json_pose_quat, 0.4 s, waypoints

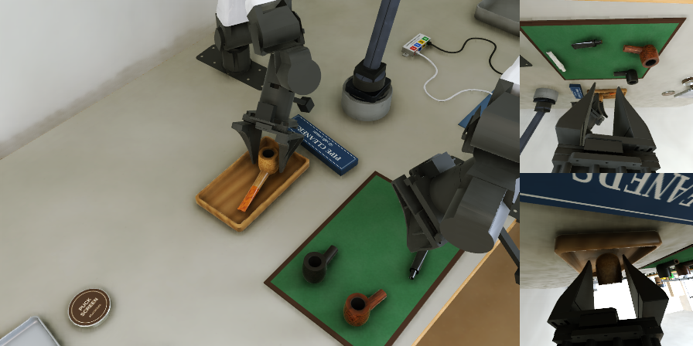R 260 -48 20, 61 15 -78, -24 97 0, 52. L 320 278 126, -2 -51 -86, 96 -24 12, 35. Camera 782 394 772, -49 -44 -75, -63 78 -4
{"right": {"position": [0.260, -0.048, 0.020], "rotation": [0.332, -0.116, 0.935, 0.041], "gripper": 0.052}, "left": {"position": [0.320, 0.278, 0.126], "rotation": [0.207, 0.768, 0.583, -0.167], "gripper": 0.035}}

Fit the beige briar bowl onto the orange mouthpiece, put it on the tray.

{"right": {"position": [0.260, -0.048, 0.036], "rotation": [0.334, -0.113, 0.935, 0.043]}, "left": {"position": [0.319, 0.278, 0.125]}}
